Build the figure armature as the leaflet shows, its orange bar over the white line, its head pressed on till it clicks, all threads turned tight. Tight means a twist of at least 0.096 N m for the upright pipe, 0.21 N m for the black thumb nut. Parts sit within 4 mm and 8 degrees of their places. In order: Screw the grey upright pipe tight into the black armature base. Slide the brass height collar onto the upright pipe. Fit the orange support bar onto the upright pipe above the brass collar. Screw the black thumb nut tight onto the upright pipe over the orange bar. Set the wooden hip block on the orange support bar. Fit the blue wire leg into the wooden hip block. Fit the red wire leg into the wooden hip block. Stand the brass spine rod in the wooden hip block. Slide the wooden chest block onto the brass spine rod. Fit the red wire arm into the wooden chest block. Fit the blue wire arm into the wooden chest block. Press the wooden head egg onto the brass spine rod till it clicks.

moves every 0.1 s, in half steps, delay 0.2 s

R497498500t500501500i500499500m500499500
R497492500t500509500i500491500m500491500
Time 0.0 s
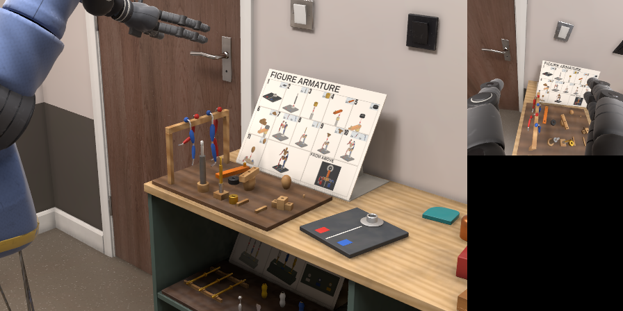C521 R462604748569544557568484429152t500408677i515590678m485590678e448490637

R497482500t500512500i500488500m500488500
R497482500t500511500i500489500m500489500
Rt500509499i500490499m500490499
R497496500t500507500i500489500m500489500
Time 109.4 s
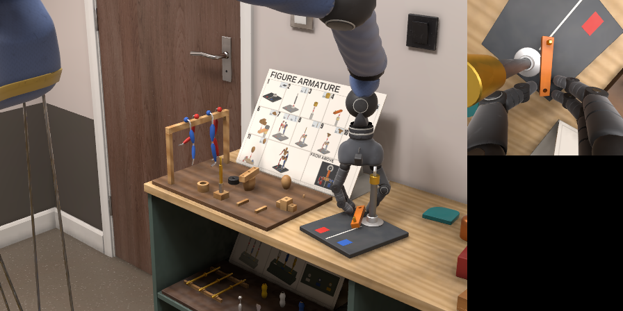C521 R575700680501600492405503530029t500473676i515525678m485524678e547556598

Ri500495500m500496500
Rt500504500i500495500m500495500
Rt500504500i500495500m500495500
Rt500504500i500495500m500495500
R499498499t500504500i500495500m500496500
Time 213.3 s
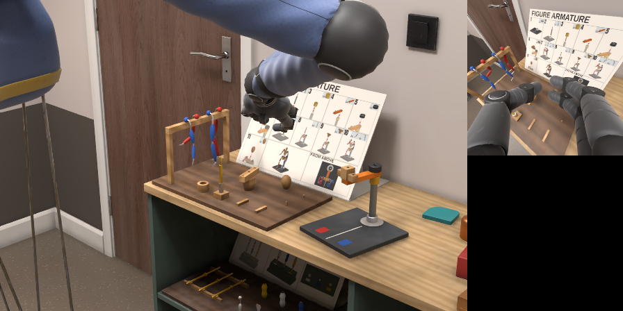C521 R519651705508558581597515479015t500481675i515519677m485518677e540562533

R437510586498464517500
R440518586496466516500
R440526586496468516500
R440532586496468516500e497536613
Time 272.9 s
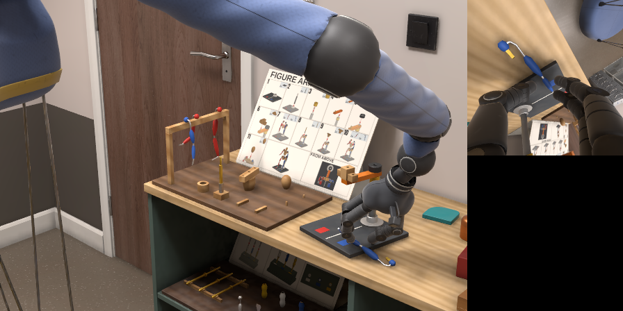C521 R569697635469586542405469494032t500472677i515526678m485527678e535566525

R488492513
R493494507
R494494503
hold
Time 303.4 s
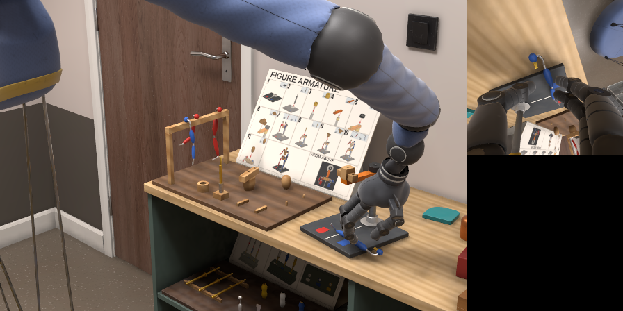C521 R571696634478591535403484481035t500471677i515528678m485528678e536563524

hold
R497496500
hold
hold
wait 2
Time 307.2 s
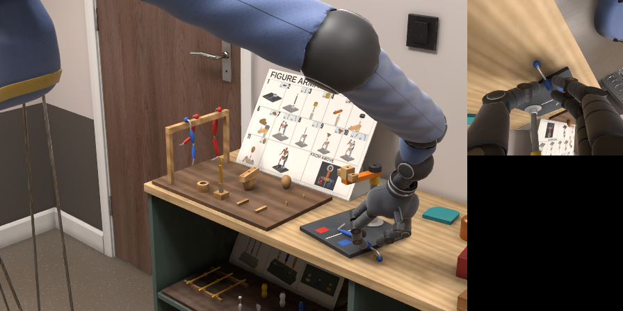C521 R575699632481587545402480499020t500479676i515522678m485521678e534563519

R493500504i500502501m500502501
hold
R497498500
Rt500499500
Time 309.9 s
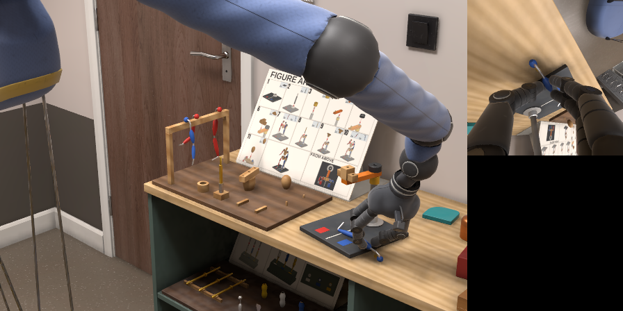C521 R574700633475587542404472500010t500486677i515515679m485521678e535567524

Ri500493498
Rt500501499i500492498
Rt500502499i500492498
Rt500503498i500493497
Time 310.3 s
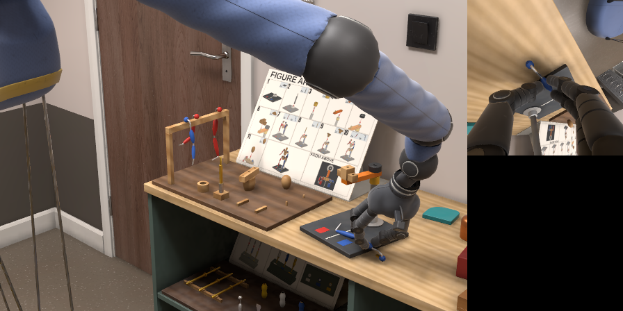C521 R574699633475587542404472500009t500485677i515511678m485521678e535567524

Rt500505498
hold
hold
hold
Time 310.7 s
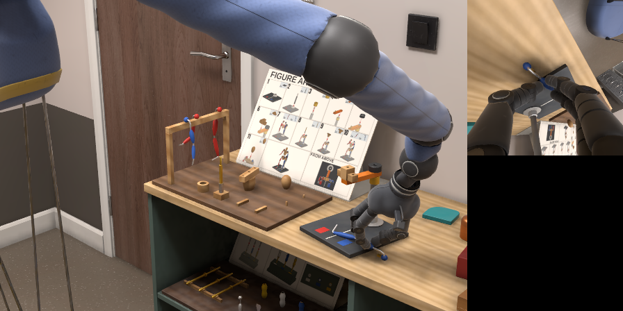C521 R574699633475587542404472500007t500485676i515509678m485521678e535567524

R499498499
R500500494
R504500490
R505498486
R507498484t500499501i500502500
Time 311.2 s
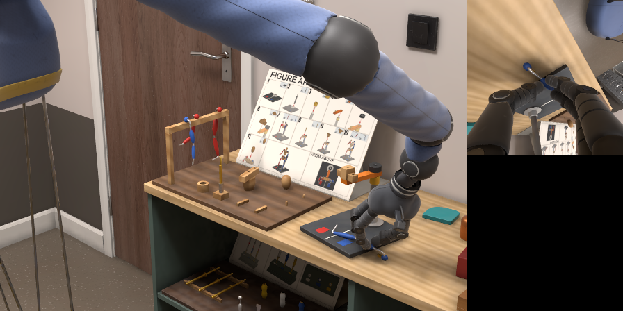C521 R574699633475587542404472500007t500486676i515509678m485521678e535567524

R507500484t500498502i500503501
R507500484i500503501
R505498489
R504496493i500499500
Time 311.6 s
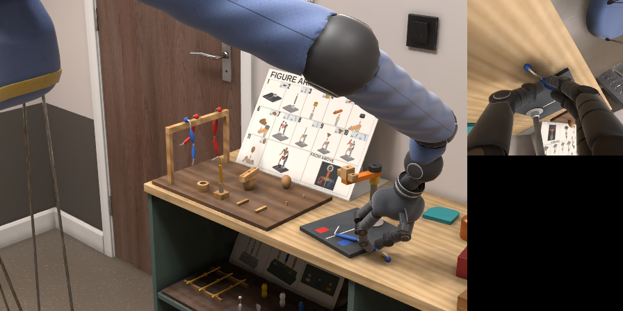C521 R576700630475587542404472500008t500486677i515511678m485521678e534566524

Rt500501499
hold
hold
hold
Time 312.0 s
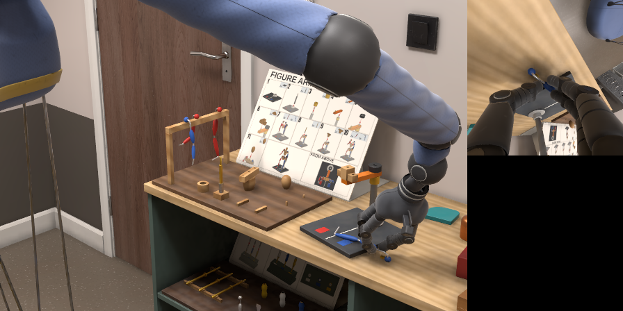C521 R578700628475587542404472500009t500485678i515512679m485521678e534566523

hold
R496494499t500491500i500510500
R496492499
R497492500501498499500
R497494503501494499500
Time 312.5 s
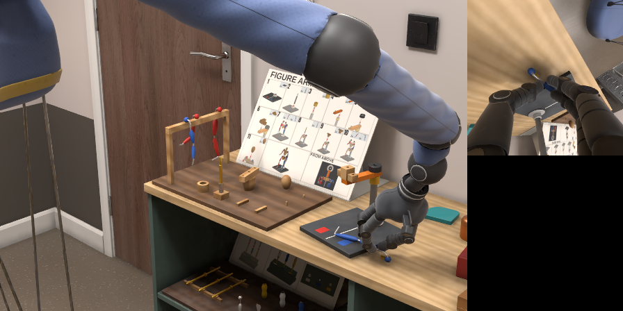C521 R577700628475587542404472500010t500484677i515513679m485521678e534565523

R494496506503484497500
R493498510507476496500
R492498514507472496500
R492500511507474496500
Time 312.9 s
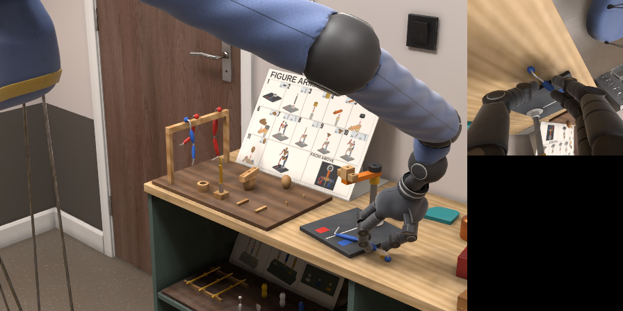C521 R577699629473587542404473494022t500477677i515521679m485521678e535565524

R490502510506480497500
R492506506503488497500
R494504503
R496502501
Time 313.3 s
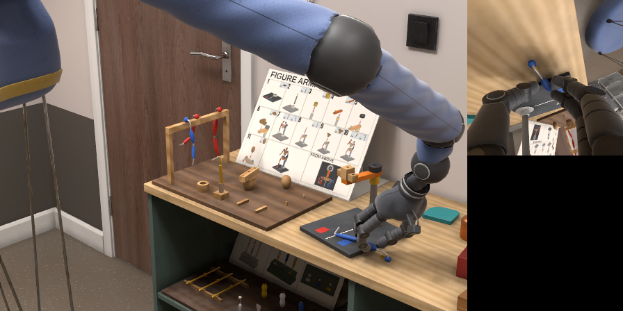C521 R576700632468585541406477475022t500477677i515521679m485521678e536568529

hold
hold
hold
Rt500507500i500494500
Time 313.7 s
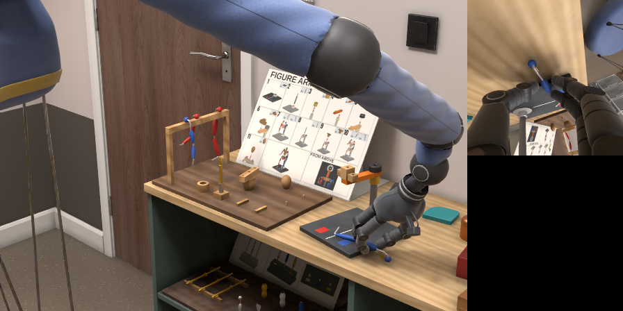C521 R575701632468585541406478474022t500477677i515521679m485521678e536568530

hold
Ri500493500
Ri500495500
hold
Ri500496499
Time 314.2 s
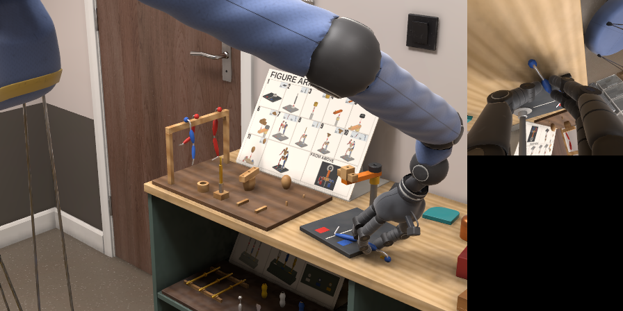C521 R575701632468585541406478474013t500483677i515515679m485521678e536568530

Rt500502499i500494498
Rt500503499i500493497
Rt500504498
R497496500i500494497
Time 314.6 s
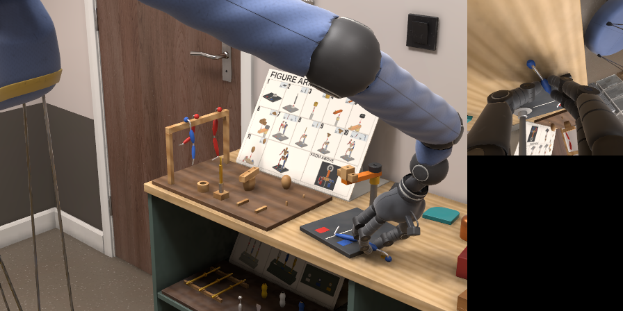C521 R575701632468585541406478474012t500483677i515513679m485521678e536568530

Rt500505498
hold
hold
R501496496
R503496491
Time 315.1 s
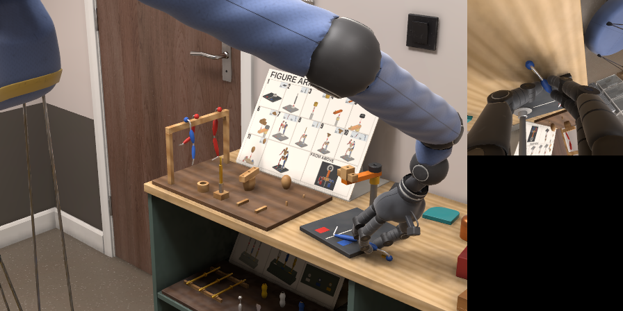C521 R575701632468585541406478474010t500484676i515513678m485521678e536568530

R504496490
R504496490
R503496491
R501496493
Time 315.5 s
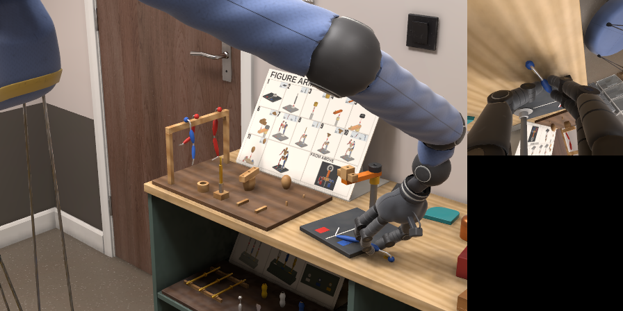C521 R576701631468585541406478474010t500484676i515513678m485521678e536568529

hold
hold
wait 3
Rt500500501i500499500
Rt500501500i500499500
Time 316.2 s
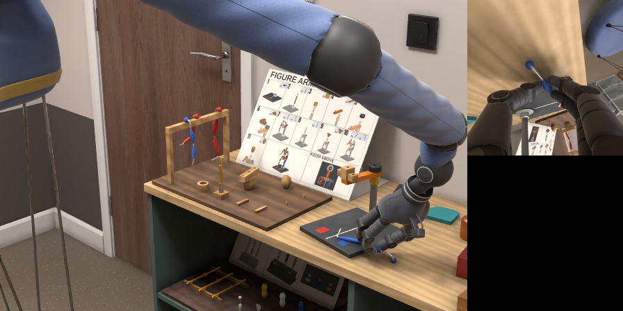C521 R577701629468585541406478474010t500484676i515513678m485521678e536567529

Rt500499500i500501500m500502500
Rt500498499i500503499m500503500
Rt500496499i500504499m500505500
Rm500501500
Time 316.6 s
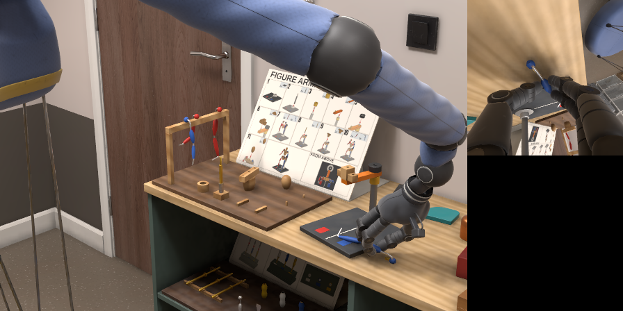C521 R577701629468585541406478474013t500483677i515514679m485522678e536567529

Rt500496500i500505500m500498500
Rm500496500
hold
hold
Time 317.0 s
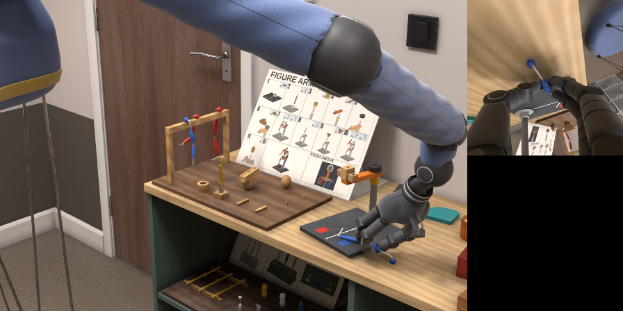C521 R577701630468585541406478474020t500479676i515519678m485524678e536567529

R499498501499498504500
R496500504495496509500
R493500510492494511500
R493500510489492512500
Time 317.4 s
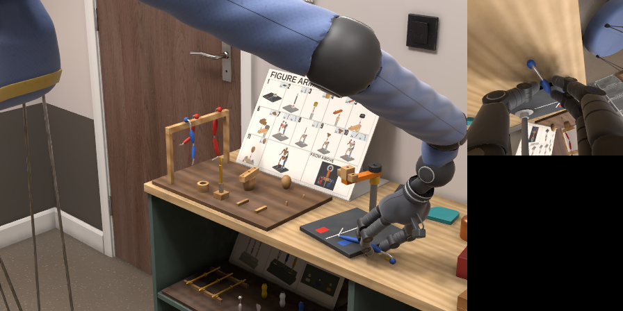C521 R577701630466585540407476473021t500478676i515521678m485521678e536568530

R495496509490494510500
R493496507492496506500
R493496502494496503500
R496496501
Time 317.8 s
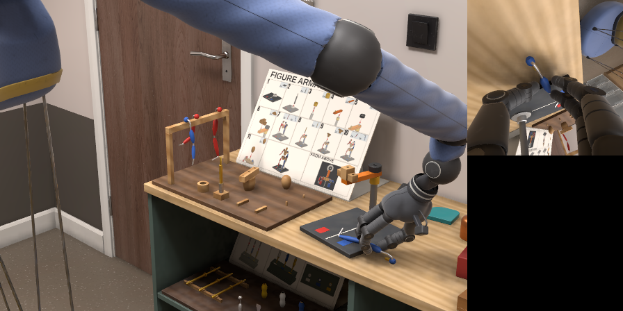C521 R577702631458584534410467472021t500478676i515521678m485521678e539571541

R499496499499500501500
hold
hold
hold
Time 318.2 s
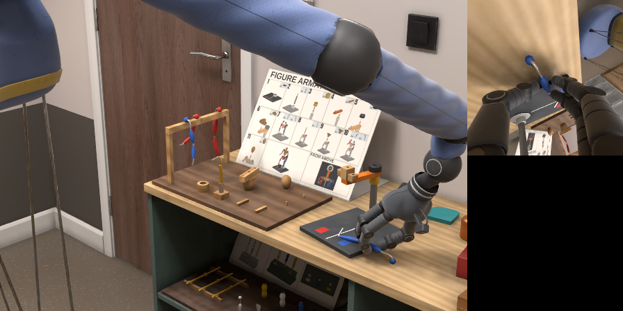C521 R576702632457584532411465471021t500478676i515521678m485521678e539572544

Rt500508500i500493501
hold
Ri500492500
Ri500494499
Rt500503500i500492498
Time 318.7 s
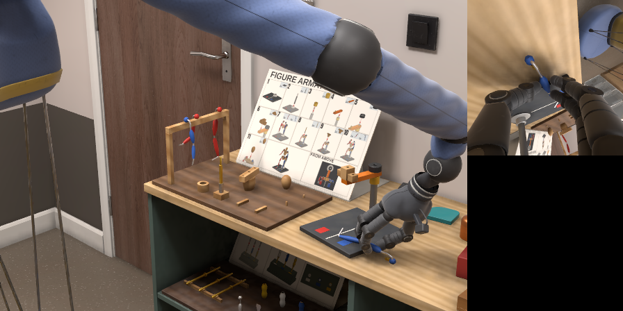C521 R576702632457584531411465471013t500483676i515517679m485521678e539572545

Rt500504500i500489498
Rt500506500
Rt500507499i500488496
Rt500508497i500486494
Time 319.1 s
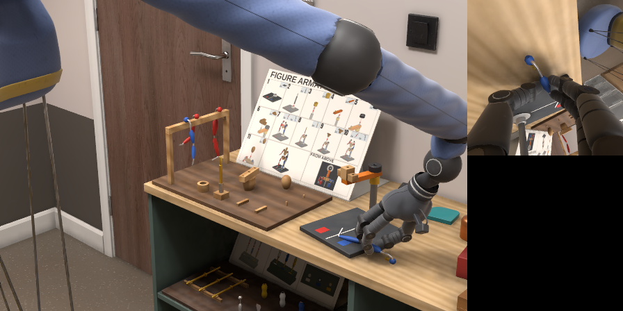C521 R576702632457584531411465471010t500485678i515513680m485521678e539571544

Rt500508496
hold
hold
hold
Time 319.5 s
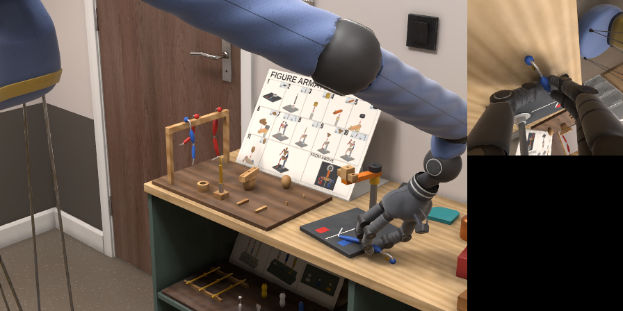C521 R576702632457584531411465471009t500485678i515513680m485521678e539571544

hold
R497492500
R497486500
R497480500
R496476499
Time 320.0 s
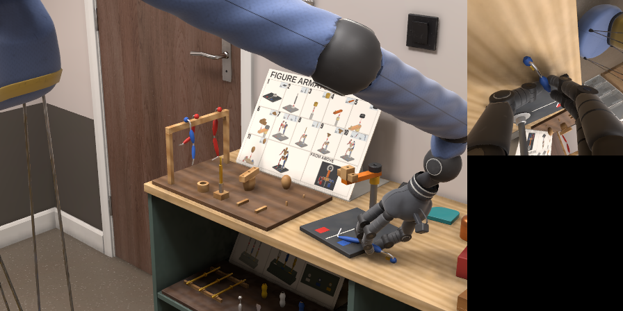C521 R576701632457584531411465471009t500485677i515512679m485521678e539571544

R496472499
R497472500
R497476500
R497482500
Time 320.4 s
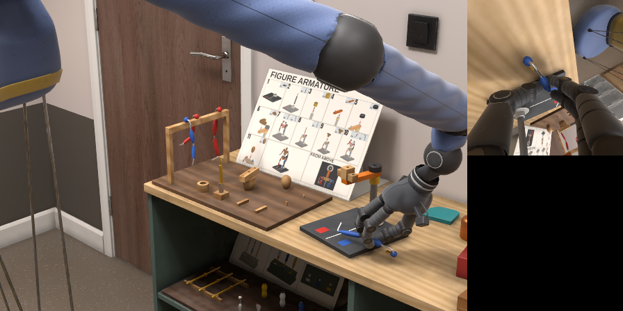C521 R576697631457585531411465471009t500485677i515512679m485521678e540569542

hold
R497494500
hold
hold
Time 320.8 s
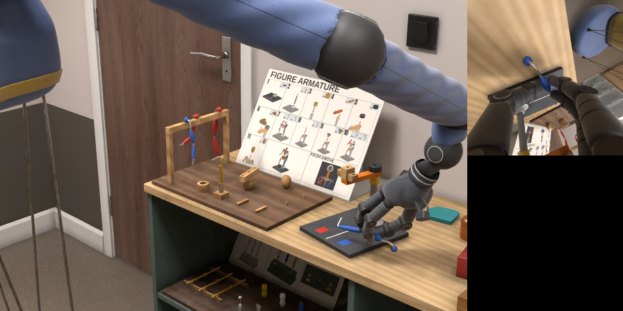C521 R576694632457584531411465471009t500485677i515512679m485521678e540568541

hold
R496490499493526510500
R494482500483554520500
R496480499479566527500
R497482500481568529500
R496482501481566529500e490506479
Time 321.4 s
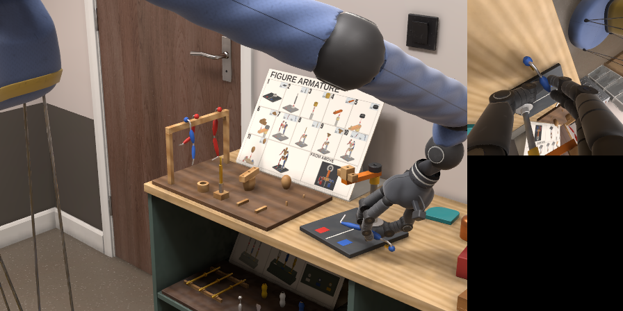C521 R576693632457583534410457490009t500485677i515512679m485521678e539568538

R494482500482566530500
R496480501482566530500
R494482497482566533500
R496480499484564534500
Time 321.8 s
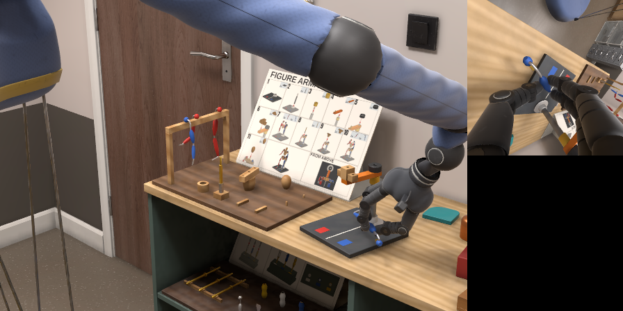C521 R576689632459580544432441543009t500485677i515512679m485521678e536569529

R496482499485564536500
R494482500485564536500
R494480500485564538500
R494480500487564540500
